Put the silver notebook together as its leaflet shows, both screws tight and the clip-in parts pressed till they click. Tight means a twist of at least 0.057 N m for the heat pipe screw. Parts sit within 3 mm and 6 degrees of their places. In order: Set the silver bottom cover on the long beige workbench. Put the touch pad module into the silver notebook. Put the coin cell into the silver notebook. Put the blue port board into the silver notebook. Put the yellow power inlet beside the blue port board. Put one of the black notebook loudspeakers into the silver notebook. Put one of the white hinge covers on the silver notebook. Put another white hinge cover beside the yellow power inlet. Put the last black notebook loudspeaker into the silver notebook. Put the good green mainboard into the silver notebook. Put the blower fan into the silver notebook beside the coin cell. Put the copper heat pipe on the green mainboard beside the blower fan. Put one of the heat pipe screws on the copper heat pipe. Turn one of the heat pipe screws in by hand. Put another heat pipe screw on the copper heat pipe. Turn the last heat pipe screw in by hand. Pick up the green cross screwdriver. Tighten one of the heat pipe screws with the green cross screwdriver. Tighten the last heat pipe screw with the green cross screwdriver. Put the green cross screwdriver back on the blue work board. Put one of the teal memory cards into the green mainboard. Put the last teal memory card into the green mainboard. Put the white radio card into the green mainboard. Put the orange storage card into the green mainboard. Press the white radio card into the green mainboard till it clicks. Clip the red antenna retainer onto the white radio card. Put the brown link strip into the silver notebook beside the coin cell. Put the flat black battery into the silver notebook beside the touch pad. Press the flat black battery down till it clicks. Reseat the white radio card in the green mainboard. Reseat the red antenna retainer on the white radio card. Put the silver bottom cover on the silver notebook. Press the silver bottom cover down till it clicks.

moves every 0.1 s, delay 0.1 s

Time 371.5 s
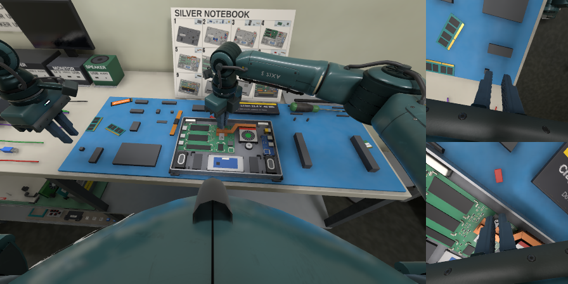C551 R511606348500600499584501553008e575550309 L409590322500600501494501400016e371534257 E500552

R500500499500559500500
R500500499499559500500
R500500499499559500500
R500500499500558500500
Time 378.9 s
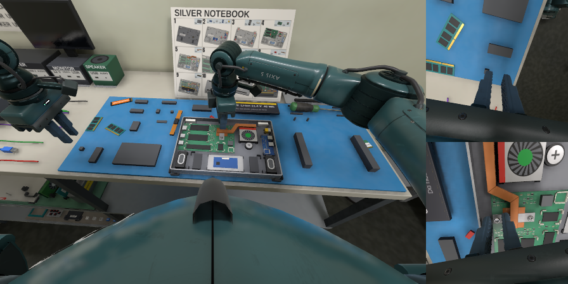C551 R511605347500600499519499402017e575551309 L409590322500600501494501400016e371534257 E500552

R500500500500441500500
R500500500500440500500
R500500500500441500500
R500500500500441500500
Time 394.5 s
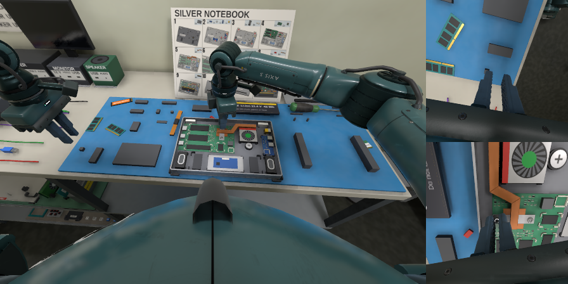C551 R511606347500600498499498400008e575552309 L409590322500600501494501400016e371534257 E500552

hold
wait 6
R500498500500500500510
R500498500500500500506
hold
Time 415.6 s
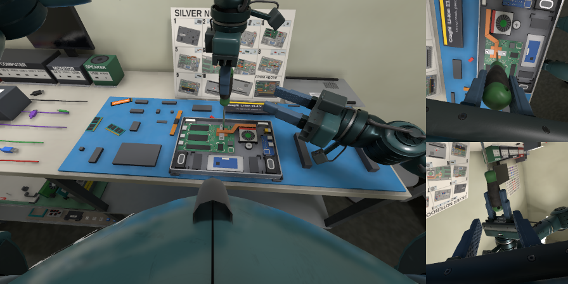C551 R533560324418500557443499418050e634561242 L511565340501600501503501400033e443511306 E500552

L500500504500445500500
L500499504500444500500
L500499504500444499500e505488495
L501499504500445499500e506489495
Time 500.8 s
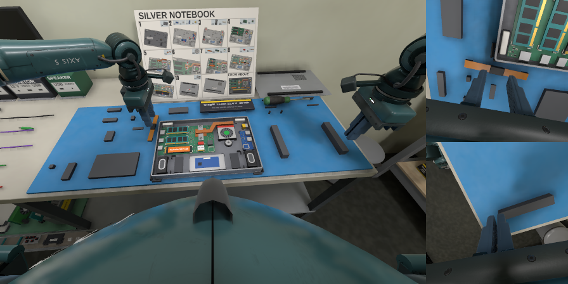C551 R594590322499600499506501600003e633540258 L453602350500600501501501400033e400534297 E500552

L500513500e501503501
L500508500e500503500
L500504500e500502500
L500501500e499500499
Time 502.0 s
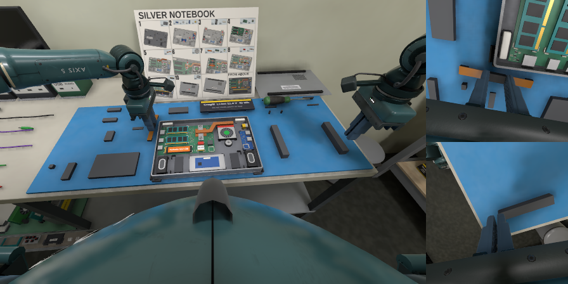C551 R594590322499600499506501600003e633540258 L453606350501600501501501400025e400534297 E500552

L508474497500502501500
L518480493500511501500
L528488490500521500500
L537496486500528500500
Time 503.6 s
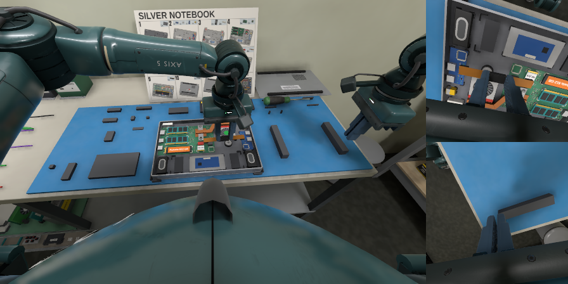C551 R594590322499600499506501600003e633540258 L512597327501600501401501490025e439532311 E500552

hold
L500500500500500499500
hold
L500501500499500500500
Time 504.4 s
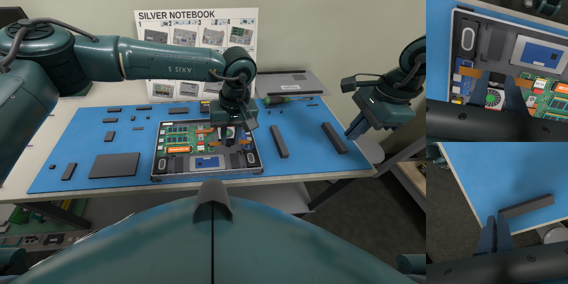C551 R594590322499600499506501600003e633540258 L515602326502600493400501492025e442537312 E500552

L500507500
L500505500
L500505500
L500506499
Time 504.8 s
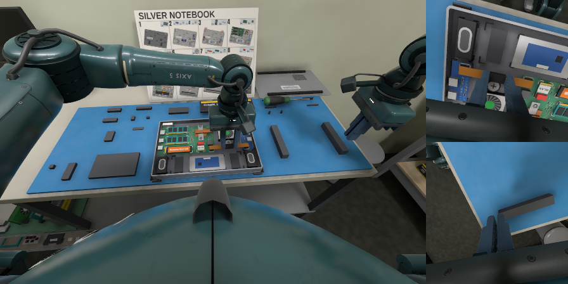C551 R594590322499600500506501600003e633540258 L515605326503600493400502492025e442538312 E500552

L499507499
L499508499
L499509499
L499511499
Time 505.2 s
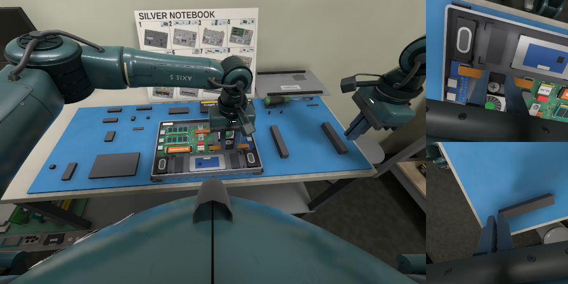C551 R594590322499600500506500600003e633540258 L515606326503600493400502491025e442538312 E500552

hold
L499511499
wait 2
L499508499
L499506499
L499504499
L499502499499501501510
L499501499499501501505
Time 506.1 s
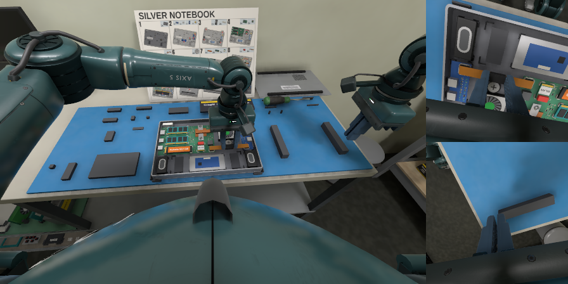C551 R594590322499600500506501600003e633540258 L515605326503600493400502491025e442538312 E500552

hold
L499501500500500500500
R500501502500501500540 L500500500
R501504514500508500540 L500493500
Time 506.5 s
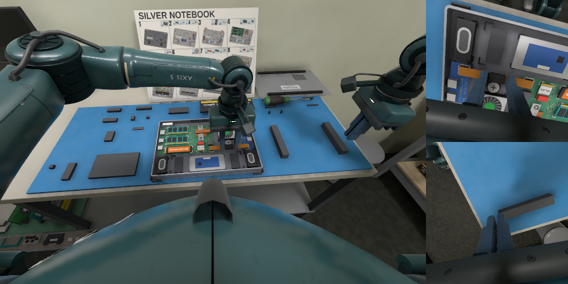C551 R594590322499600499506501600003e633540258 L515605326502600492400502492030e442538312 E500552

R501509527500516500540 L498485500
R502512538500522500540 L488479500500499500500
R502513542500525499540 L475479500500497500500
R502513535501521499534 L459486499501494500500
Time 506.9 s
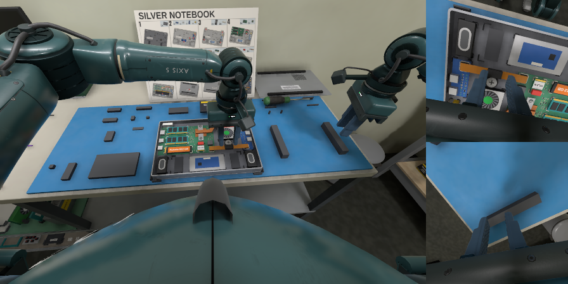C551 R594594332499600499527501596030e630541266 L513600326502600492400502491030e439535312 E500552

R501511526501514499500 L447493498501491501500e451491489
R501506514501507500500 L441495498501491501500e445492483
L440496498501491501500e447494479
L439497498501491501500e447496474
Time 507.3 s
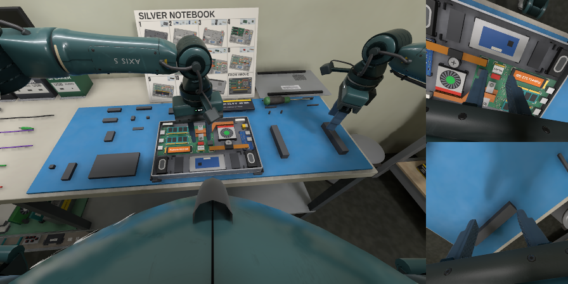C551 R595598344499600499549501587064e625543275 L492595325503600495402502480030e418531307 E500551

L438497498501491501500
L438497499501491501500
L438496499500491501500
L440496498500491501500
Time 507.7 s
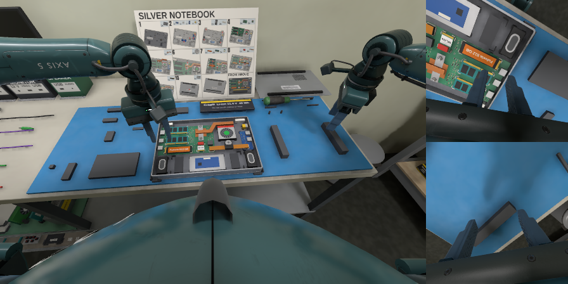C551 R595598344499600500549500587064e625543275 L464594325503600497406502467030e395531294 E500552

L439496498501491501500
L439496499501491501500e469503458
L440496499501492501500e475501459
L444497499501492501500
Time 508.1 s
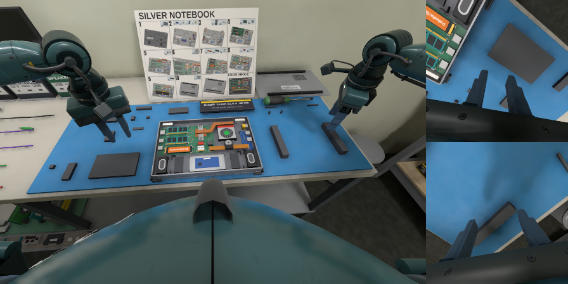C551 R595598344499600500549500587064e625543275 L437592324502600499411502454030e379533276 E500552

L451498499501493501500
L459498499501494502500
L469498499500495501500
L483499500
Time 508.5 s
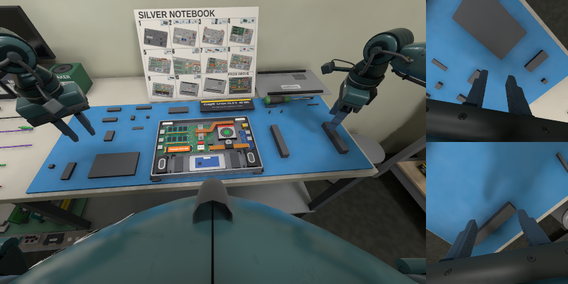C551 R595597344499600500549500587064e625543275 L414590324501600501417501444030e372534260 E500552

hold
hold
hold
hold
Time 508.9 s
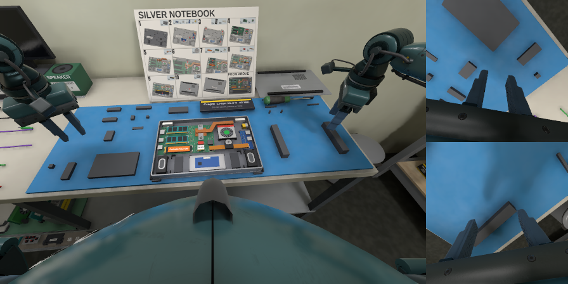C551 R595597344499600500549500587064e625543275 L411590324501600500418501443030e371535259 E500552

B500500501
B500500507
B500500520
B500500534
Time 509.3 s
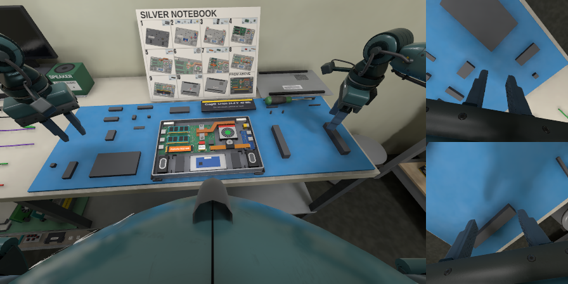C551 R595598344499600500549500587064e625543275 L411590324501600500418501443030e371535259 E500552

B500500546
B500500556
B500500565
B500500571
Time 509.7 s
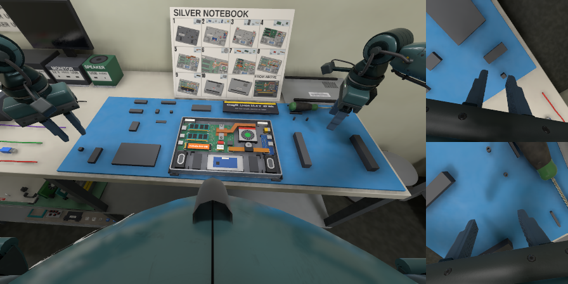C551 R595598344499600500549500587064e625543275 L411590324501600500418501443030e371535259 E500552

B500500573
B500500572
B500500570
B500500564
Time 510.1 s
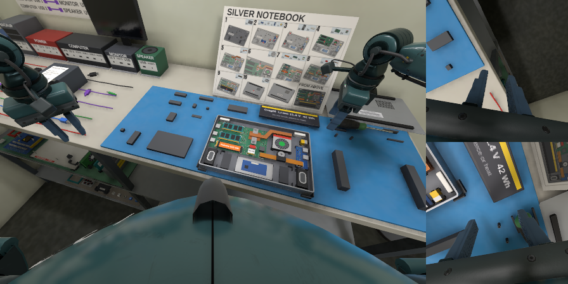C551 R595598344499600500549500587064e627543272 L411590324501600501418501443030e372535263 E500552

B500500555
B500500545
B500500532
B500500518
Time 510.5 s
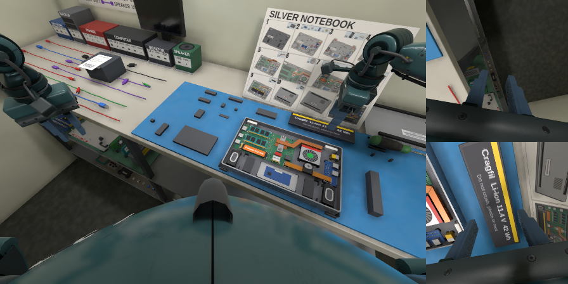C551 R595597344499600500549500587064e625543275 L411590324501600501418501443030e371535259 E500552

hold
hold
R502511499498500501500 B500500500
R503520498496500502500
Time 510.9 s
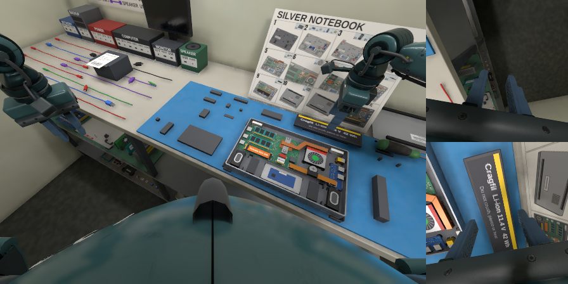C551 R596599344499600499549502587064e625543275 L411590324501600501418501443030e371535259 E500552

R502521498
R500516499499500501500
R500511499
R500505500
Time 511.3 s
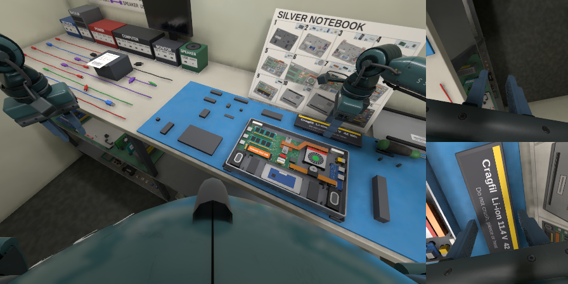C551 R596606343497600496549505587064e624546276 L411590324501600500418501443030e371535259 E500552

R500502500
hold
R500500499500500500480
hold
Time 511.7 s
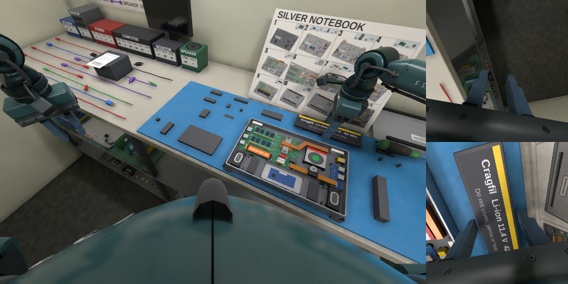C551 R596607343497600496549505587061e625546276 L411590324501600500418501443030e371535259 E500552

R500500500
hold
R500496500
R500489500
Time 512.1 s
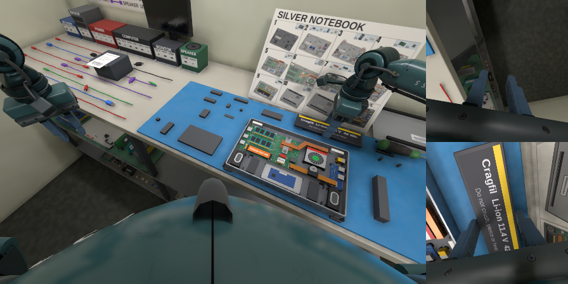C551 R596607343497600496549505587057e625546276 L411590324501600500418501443030e371535259 E500552

R497481498
R490475492
R481478483
R471488474499500500500
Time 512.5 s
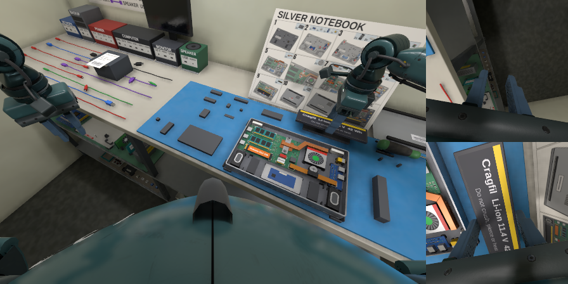C551 R592598339497600496549505587057e626543274 L411590324501600500418501443030e371535259 E500552

R465495469498500501500
R463498467
R462499466498500501500
R463499467
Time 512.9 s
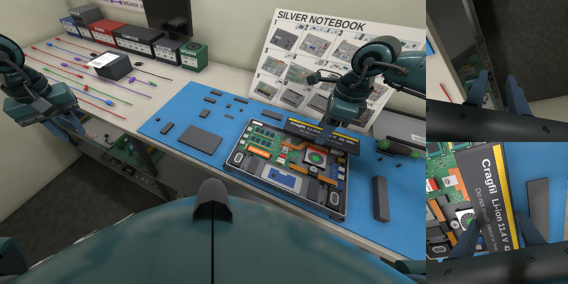C551 R578597327497600495549506587057e627543272 L411590324501600500418501443030e371535259 E500552

R463499467499500501500e498497504
R463499467499500501500
R464499467498500501500
R464499468
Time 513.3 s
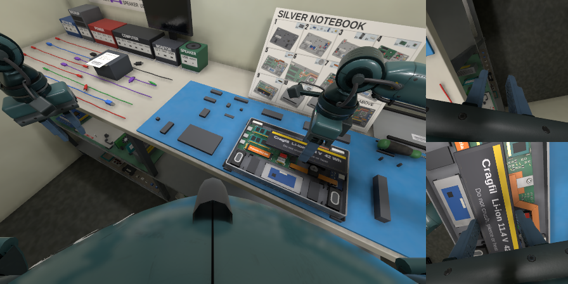C551 R560596311497600493549508587057e625543275 L411589324501600500418501443030e371534259 E500552

R469499472498499501500
R475499477
R483499485499500501500
R492500494
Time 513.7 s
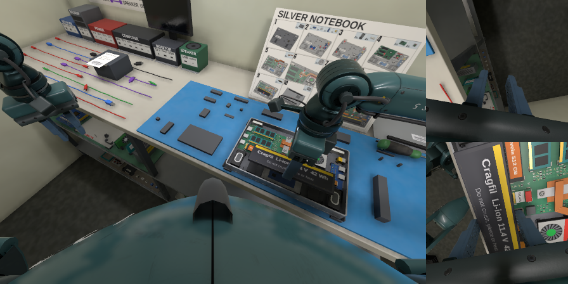C551 R549596302496600491548509587057e622544280 L411589324501600500418501443030e371534259 E500552

hold
hold
R501499500
R501504500499500501500
R501512500498500502500
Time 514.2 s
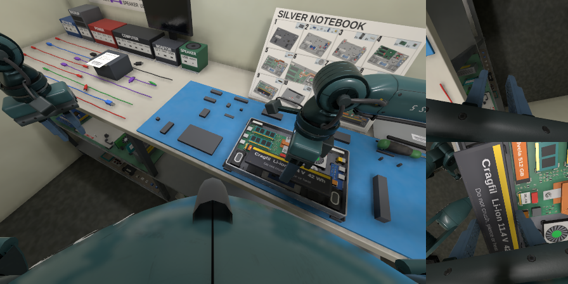C551 R548596301496600491548510587057e621544281 L411589324501600500418501443030e371534259 E500552

R501516500497500501500
R501515500
R500510500
R500505500
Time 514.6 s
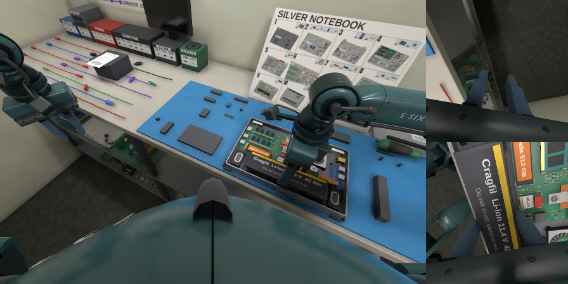C551 R548603301494599488548514587057e622547280 L411589324501600500418501443030e371534259 E500552

R500502500500500501500
R500502500
R500502500500500500510
R500501500500500500504
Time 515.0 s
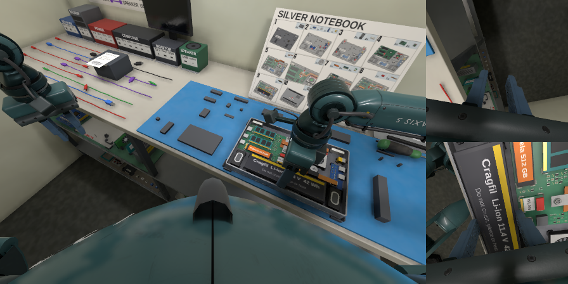C551 R548604301493599488548514587057e622548280 L411589324501600500418501443030e371534259 E500552

hold
hold
hold
hold
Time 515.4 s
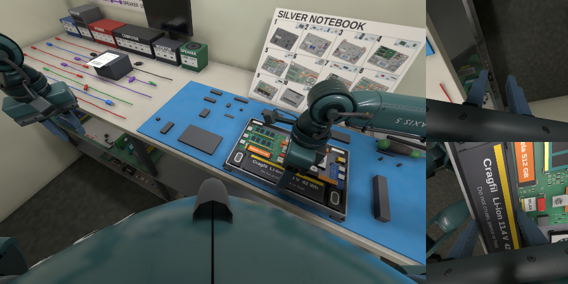C551 R548604301493599488548514587061e622548279 L411589324501600500418501443030e371534259 E500552

R501497502
R501492502
R501490502502500498500
R501495502506500496500
R500500500508500495500
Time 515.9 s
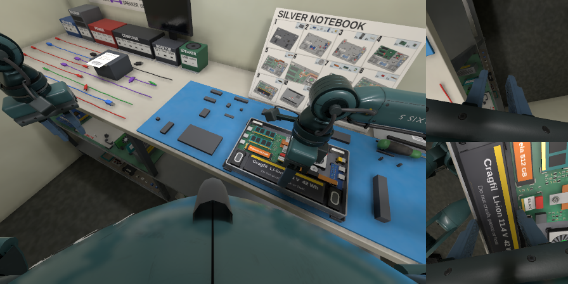C551 R549602301494599488548513587061e622547280 L411589324501600500418501443030e371534259 E500552

R500502499508500495500
R500501499506500496500
hold
hold
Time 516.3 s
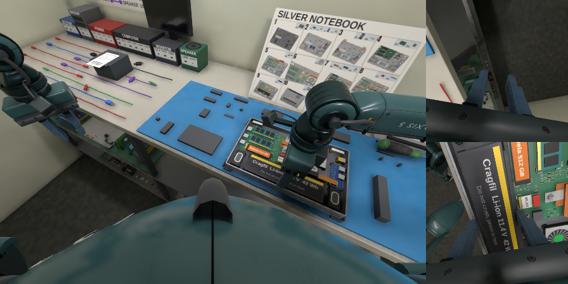C551 R549602301501600500548500588061e620546282 L411589324501600500418501443030e371534259 E500552

hold
R500500500500500500469
hold
hold
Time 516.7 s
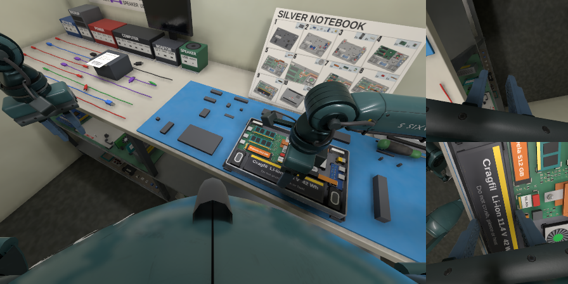C551 R549602301502600500548500588053e620546282 L411589324501600500418501443030e371534259 E500552

hold
hold
hold
R500502500
